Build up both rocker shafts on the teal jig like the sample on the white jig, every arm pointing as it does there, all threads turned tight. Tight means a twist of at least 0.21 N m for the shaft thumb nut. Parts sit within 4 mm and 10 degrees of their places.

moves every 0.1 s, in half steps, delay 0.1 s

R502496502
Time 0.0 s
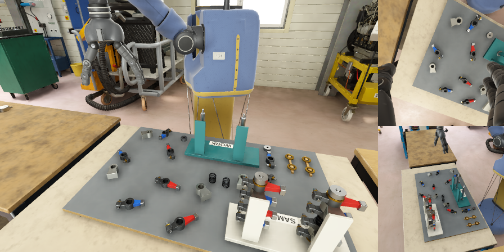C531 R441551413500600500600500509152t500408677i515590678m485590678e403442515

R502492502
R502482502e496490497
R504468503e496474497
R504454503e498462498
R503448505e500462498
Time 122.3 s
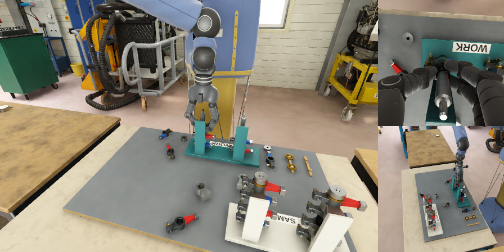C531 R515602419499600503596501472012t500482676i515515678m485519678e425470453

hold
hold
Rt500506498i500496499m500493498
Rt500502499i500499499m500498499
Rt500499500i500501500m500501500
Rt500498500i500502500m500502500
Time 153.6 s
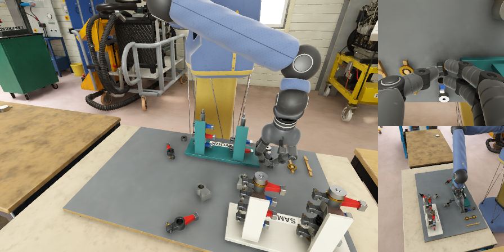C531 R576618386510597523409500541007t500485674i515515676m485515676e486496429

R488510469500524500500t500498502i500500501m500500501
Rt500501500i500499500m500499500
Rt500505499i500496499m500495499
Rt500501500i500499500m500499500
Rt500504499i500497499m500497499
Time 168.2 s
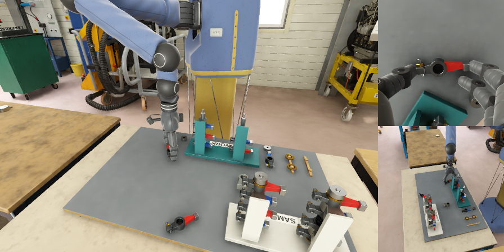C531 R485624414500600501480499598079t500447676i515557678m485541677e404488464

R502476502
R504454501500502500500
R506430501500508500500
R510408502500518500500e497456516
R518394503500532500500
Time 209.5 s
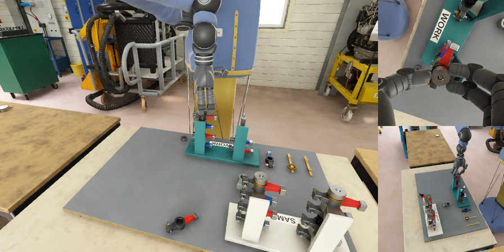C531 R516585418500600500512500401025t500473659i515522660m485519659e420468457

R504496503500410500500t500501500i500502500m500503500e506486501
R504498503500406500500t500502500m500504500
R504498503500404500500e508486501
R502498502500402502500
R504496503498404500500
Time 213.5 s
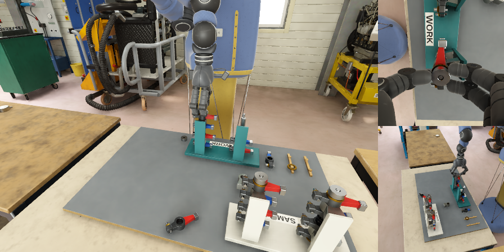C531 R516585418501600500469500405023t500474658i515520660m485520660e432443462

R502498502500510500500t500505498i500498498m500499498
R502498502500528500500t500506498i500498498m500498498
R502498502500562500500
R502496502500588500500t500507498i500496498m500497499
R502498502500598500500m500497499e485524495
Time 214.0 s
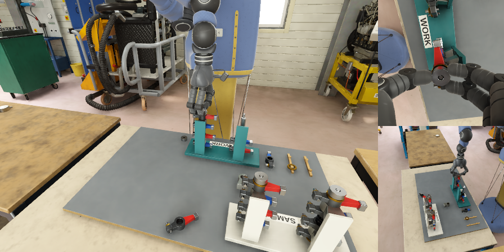C531 R516585418501600500446500416020t500476658i515519660m485518659e431445462

R500498502500596500500i500495498m500496499
R502496502500594500500
R501498504500594500500e487522495
R501498504500594500500t500507497m500497499
R501498504500592500500
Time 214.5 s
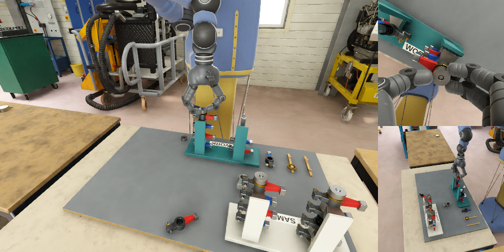C531 R516585418501600500400501492019t500476658i515518660m485517659e427451461

R501498504500590500500e489522496
R501498504500592500500
R501498504500594500500e491520496
R501498506500592500500
R501498506500592500500
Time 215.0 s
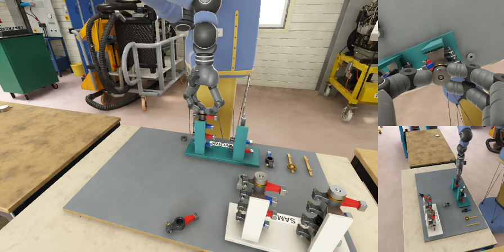C531 R516585418500600500430500572019t500476658i515518660m485517659e425455459

R503498505500592500500e491520496
R503498505500592500500
R503498505500592500500e495520495
R503498505500594500500
R503498505500596500500e493520497
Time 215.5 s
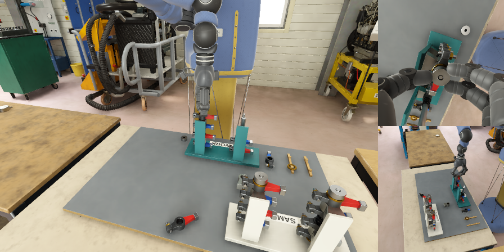C531 R516585418500600500512500599019t500476659i515518660m485517659e423460458

R503498505500596500500
R503498505500596500500e493520497
R503498505500598500500
R503498505500598500500e493520497
R503498505500594500500
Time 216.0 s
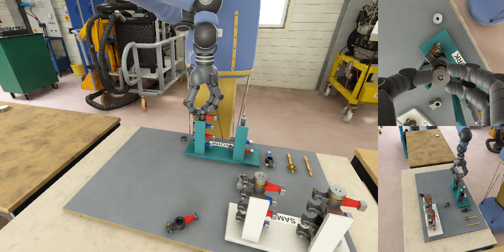C531 R516585418500600500586500550019t500476658i515518660m485517659e422465457

R504498503500594500500
R504498503500598500500e493520497
R504498503500596500500
R504498503500596500500e492518499
R504498503500596500500
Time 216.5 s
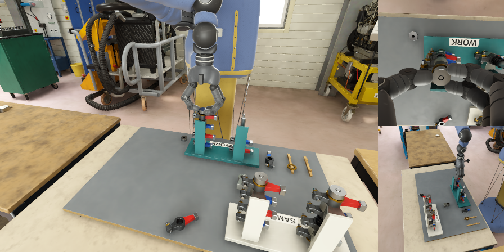C531 R516585418500600500592500462019t500476658i515518660m485517659e420469456

R502498502500596500500e494518499
R502498502500596500500
R502498502500588500500e501486504
R502498500500572500500e515448509
R504496501498544500500t500507497m500498500e513456508
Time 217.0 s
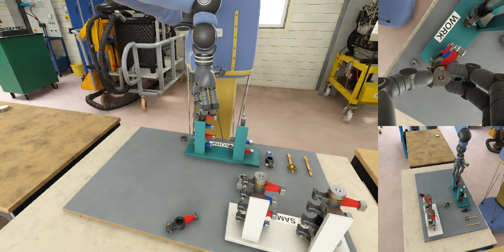C531 R516585418500600501527501404019t500477658i515518660m485517659e420470457

R502496500500516500500
R502498500500502500500
hold
Rt500506497i500496499
Rt500503499i500498500m500499500
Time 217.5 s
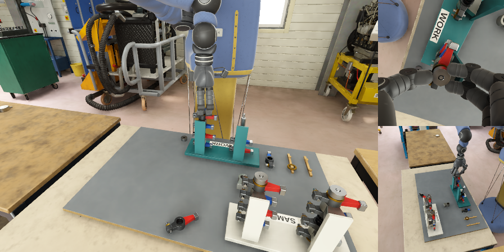C531 R516585418500600500507500400019t500476658i515518660m485518660e422464458

Rt500499500i500501500m500501500
R502498500500496500500t500498500i500502500m500502500
Rt500497500i500503500m500504500
R502498502500492500500i500503500
R504498503500486500500
R504496503500458500500t500499500e504494501
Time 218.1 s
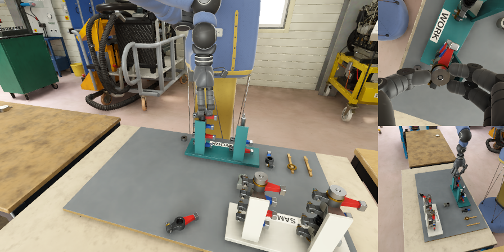C531 R516585418500600500512500401026t500473659i515521660m485521660e421464458

R504496503500424500500
R504496503500408500500e508486501
R504498503500404502500i500501500m500501500
R504498503500404502500t500502500m500502500e508486500
R504498503500404500500
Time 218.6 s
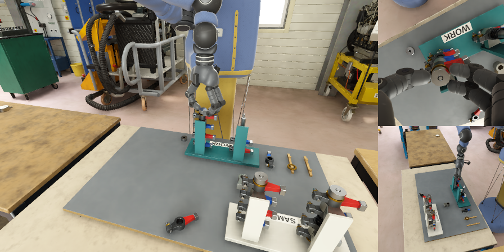C531 R516585418500600500577500436028t500472659i515522660m485522660e424460458

R504496503500402500500i500501500e507484503
R504498503500402500500
R504496503500402500500e510484502
R504496503500404500500t500502500
R503496505500404500500e507484503
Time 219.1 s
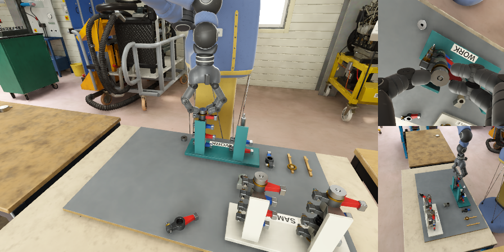C531 R516585418500600500597500524028t500473659i515523660m485523660e426455459

R503498505500404500500
R504496503498404502500e509484504
R504498503498404502500t500503499
R504498503500404500500e509482504
R501496504500404500500
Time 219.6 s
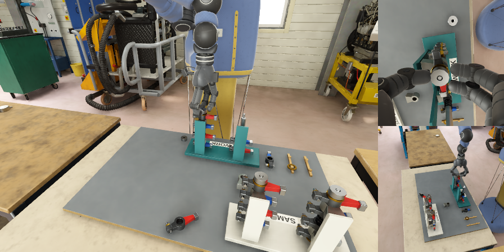C531 R516585418500600500539500592028t500473659i515524660m485523660e429450460

R503496505500404500500
R501498504500402502500t500503498e509484504
R501498504500402502500
R501496504500404500500t500503498e509482504
R499498504500402500500
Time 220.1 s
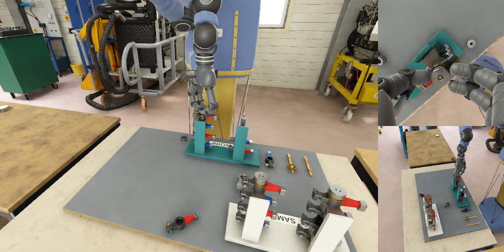C531 R516585418500600500450500587027t500474659i515524660m485523660e432445461

R500496502498404500500e509482506
R500496502498404500500t500503499
R501496504500404500500e513484505
R499498504500404500500
R500498500500404500500e516482503
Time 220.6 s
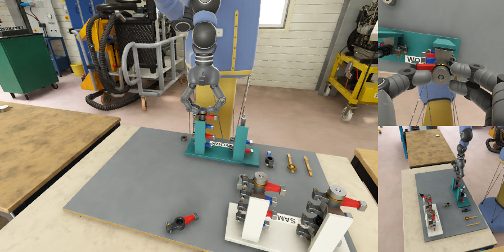C531 R516585418501600500401501511026t500475658i515524660m485523660e436438463

R500498500500404500500
R500498502498404502500
R500498502498406500500e517482505
R500496500500406500500
R500498500500414500500e493512495
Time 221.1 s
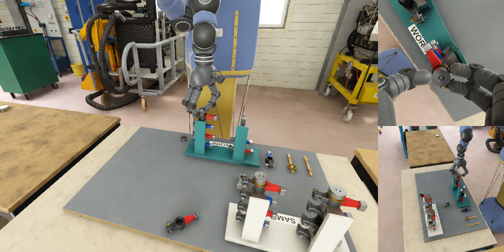C531 R516585418501600500431500428026t500475658i515524660m485523660e441432465

R500498500500426500500t500501500e462546487
R498498500500454500500e463546489
R500498500500484500500
hold
hold
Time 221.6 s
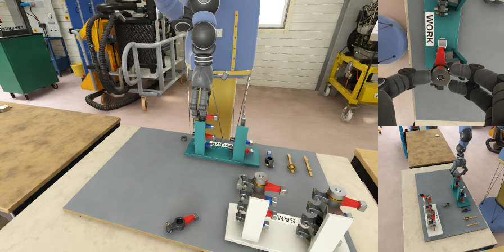C531 R515585418501600500470501405026t500475659i515524660m485523660e437437463

Ri500497500m500498500e489516494
R500498500500502500500t500501500i500495500m500495500e483524493
R500498500500504500500t500500499i500495500e483526493
R502498502500504500500t500500499i500495500m500495500e485526493
R502498502500508500500t500502500i500500499m500500499e489520496
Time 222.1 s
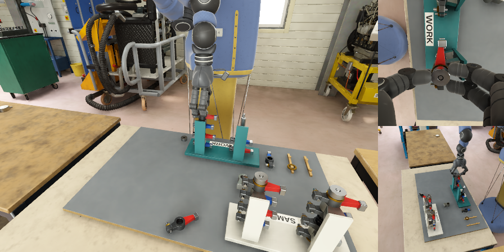C531 R516585418501600500468501405023t500474659i515519660m485519660e434440463

R502498502500518502500t500504499i500499499m500499499e491514496
R502496502500550500500t500505498i500498498
R502496502500580500500t500504498i500498499e485522495
R500498502500594500500t500504498i500497499m500498499
R502498502500598500500t500505498
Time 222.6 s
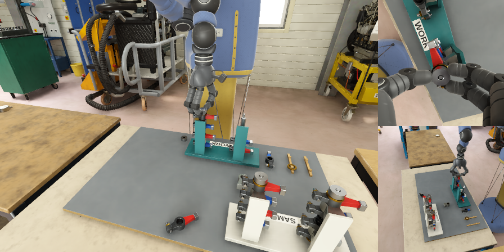C531 R515585418501600500430500428021t500475658i515519660m485519659e431445462

R502498502500596500500i500497499m500498499e487522495
R502496502500594500500t500506497i500496498m500498499
R501496504500594500500
R501498504500594500500t500507497i500495498m500497499e489522496
R499498504500594500500
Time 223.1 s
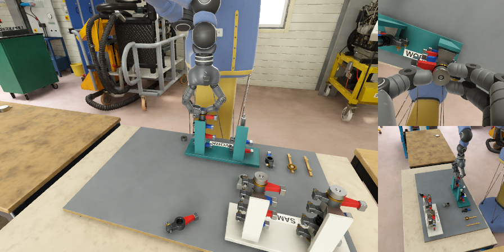C531 R516585418501600500401501511020t500476658i515518660m485517659e427451460

R501496504500592500500
R501498504500590500500e491520496
R501498504500594500500
R501498504500594500500e491520496
R501498504500592500500
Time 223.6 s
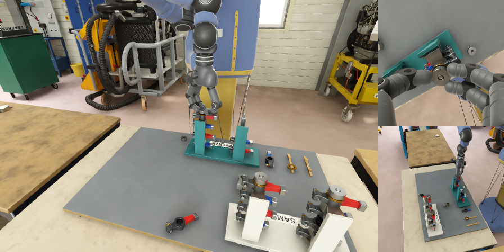C531 R516585418500600499446501584019t500476658i515518660m485517659e425455459

R503498507500592500500
R503498505500596500500e491520496
R501498504500594500500
R503498505500592500500e498504498
R503498505500590500500e500500498
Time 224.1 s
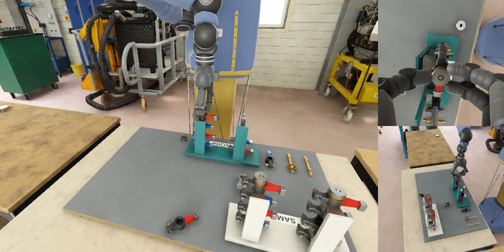C531 R516585418500600500531500595019t500476658i515518660m485517659e424460458

R503498505500594500500
R503498505500596500500e493520497
R503498505500596500500
R503498505500596500500e493520497
R503498505500596500500
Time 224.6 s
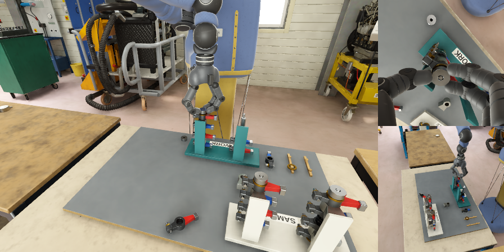C531 R516585418500600500594500534019t500476658i515518660m485517659e423462458

R503498505500598500500e490520498
R504498503500598500500
R504498503500596500500e494520497
R504498503500596500500
R504498503500598500500e494520497
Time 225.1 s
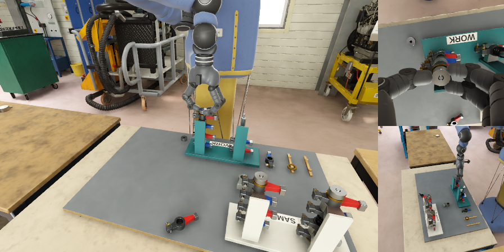C531 R516585418500600500584500446019t500476658i515518660m485517659e421467457

R502498502500598500500
R502498502500594500500e500504500
R502498502500582500500e511468506
R504498503500558500500e511466506
R504496501500530500500
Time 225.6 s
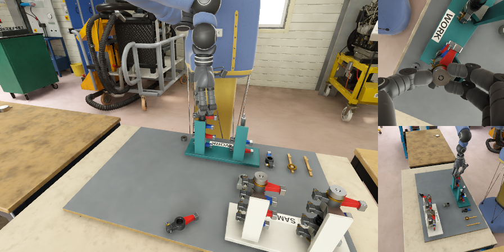C531 R516585418500600500515500401019t500476658i515518660m485517659e421466457

hold
R502498500
hold
Rt500504498i500497499m500499500
Rt500501500i500499500m500499500
Rt500499500i500501500m500501500
R502496500500496500500t500498500i500503500m500503500
R504498503500492500500t500497500i500504500m500504500
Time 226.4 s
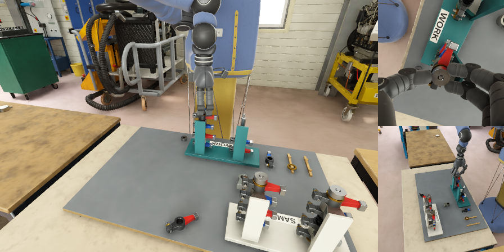C531 R516585418501600500507500400020t500475659i515518660m485517659e421464458

R504498503500490500500i500503500
R504498503500474502500
R504496503500440502500t500501500i500502500m500503500e506490499
R504496503500414500500t500502500m500503501
R504498503500406500500e506486503
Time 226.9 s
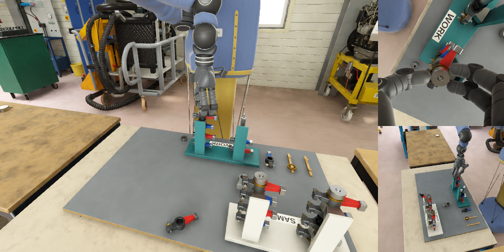C531 R516585418500600500532500405027t500472659i515522660m485521659e423463458

R502498502500404500500t500502500
R504496503500404500500e508484501
R504498503500402500500
R504498503500402502500t500502499e508484501
R504498503500404502500
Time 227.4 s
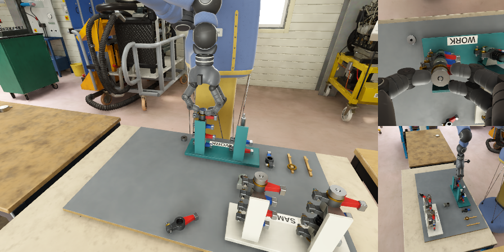C531 R516585418500600500595500469027t500474659i515523660m485523660e425458458

R506496503500404500500e509482504
R504496503500404500500
R504496503500404500500e507484503
R504496503500404500500t500502499
R503496505500406500500e507484503
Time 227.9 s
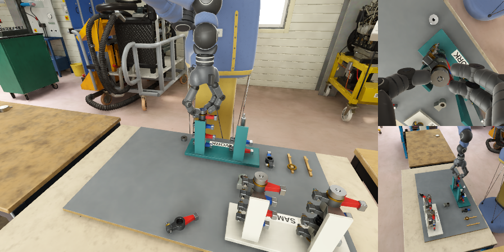C531 R516585418500600500582500558027t500474659i515523660m485523660e428452459

R503496505500404500500
R504496503498402502500t500503499e509482504
R504496503498402500500
R503496505500404500500e509484504
R501498504500402502500
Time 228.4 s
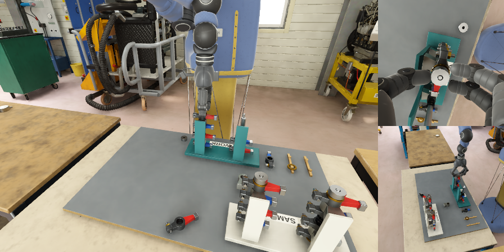C531 R516585418500600500504500600027t500474659i515523660m485523660e430447461

R501498504500404502500t500503499e509482504
R499498504500404500500t500503499
R499496504500404500500e509482506
R499498504500404500500
R502498502500404500500e511482504
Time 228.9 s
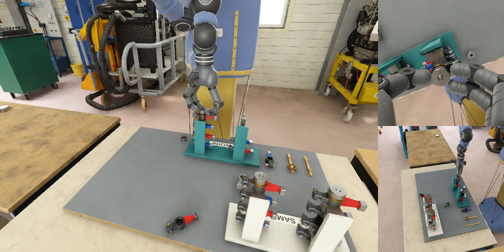C531 R516585418500600500422500563026t500474659i515523660m485523660e434441462

R500498502500402500500
R500496502498402500500
R500498502498404500500t500502499e513482505
R500498502500404500500
R500496500500404500500
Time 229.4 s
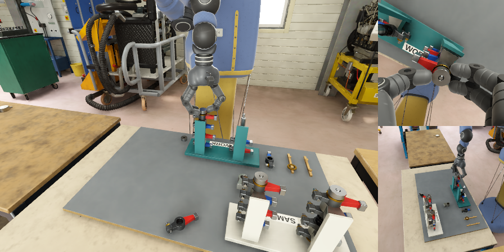C531 R516585418501600500403500475026t500475659i515523660m485523660e438435464

R500496500500404500500e520482504
R500498502500408500500e512492500
R502498500500420500500e477528492
R500498500500440500500e459548488
R498498500500472500500t500501499
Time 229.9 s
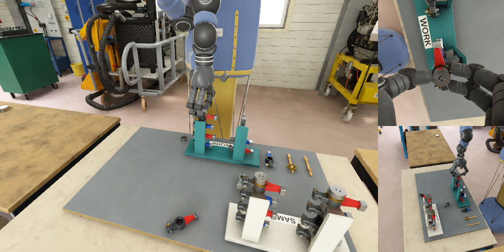C531 R516585418500600501458501409026t500475658i515523660m485523660e440433464

hold
hold
hold
Rt500501500i500495500m500495500e487518493
Re479526492
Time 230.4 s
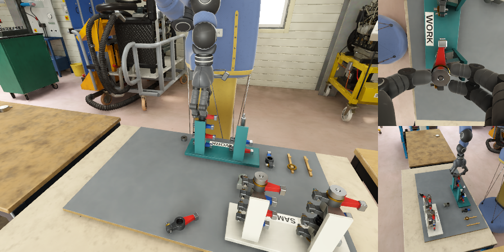C531 R515585418500600501469501405026t500474658i515523660m485523660e438437463

R502498502500502500500i500495500e481528492
R502498502500504500500i500495500m500495500e485524495
R504498501500508500500t500501500i500499500m500495500e489518496
R502498502500518500500
R502498502500548500500t500504498i500498498m500499499
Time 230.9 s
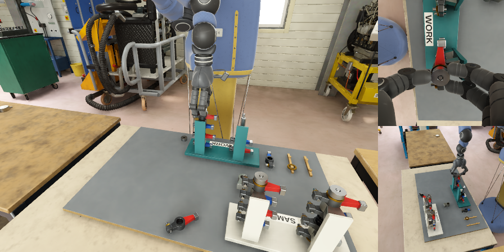C531 R515585418501600501466501406021t500474659i515518660m485517660e433442462

R504498503500578500500t500510496i500493497m500495497
R501498504500594500500t500514493i500489495m500492495e485522495
R502498502500594502500t500516492i500488494m500490494
R502496502500596502500
R502496502500594500500t500516493i500487494m500489495e482524497
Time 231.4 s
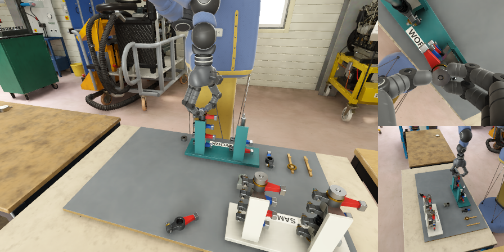C531 R515586418500600500413500450018t500476658i515517660m485516659e430446461

R502496502500594498500
R501496504500594500500e486522497
R501496504500596500500
R501498504500596500500e489522496
R501498504500596500500
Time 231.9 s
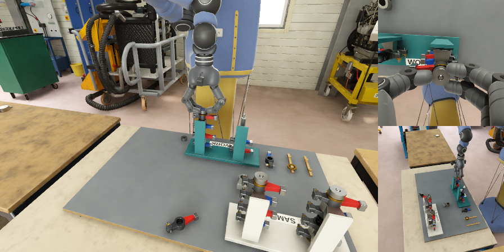C531 R516585418500600500407500537017t500476659i515517660m485515660e427452460

R501498504500594500500
R501498504500594500500e491520496
R501498504498596500500
R501498504498594500500
R501498504500594500500e493522497
